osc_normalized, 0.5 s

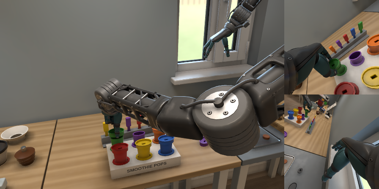R 354 -379 293, 0 0 -100, 91 42 0, 96, tips 15 -12 123, 21 106 124, 4 106 125, -13 107 122. L 626 226 124, 0 1 -100, -63 78 1, 21, tips 15 -21 124, 15 -69 125, 7 -45 63, -10 -42 56. Base. Camera 235 801 568, 40 -83 -40, -91 -42 -4

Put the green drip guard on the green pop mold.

[0.000, 0.000, 0.000, 0.000, 0.000, 0.000, -1.00, 0.000, 0.000, 0.000, 0.000, 0.000, 0.000, 0.000, 0.000, 0.000, 0.000, 0.000, 0.000, 0.000, -0.001, -0.088, 0.000, 0.000, -0.042, 0.88, 0.000, 0.000, 0.000, 0.000, 0.000, 0.000, 0.000, 0.000, 0.000, 0.000, 0.000, 0.000, 0.000, 0.000, 0.000]
